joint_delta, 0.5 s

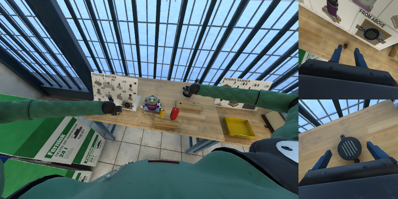R joints 50 67 -81 107 -161 59 90, 746 -499 78, 61 -28 -74, -41 -91 0, 110. L joints 70 52 -111 125 -151 66 88, 607 191 75, 44 -3 -90, -7 -100 0, 38. Torso joints 848. Base. Head -8 52. Camera 136 -12 799, 60 -9 -79, -14 -99 0

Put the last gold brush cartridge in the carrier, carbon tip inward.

L491505500492493493502500 B500500500
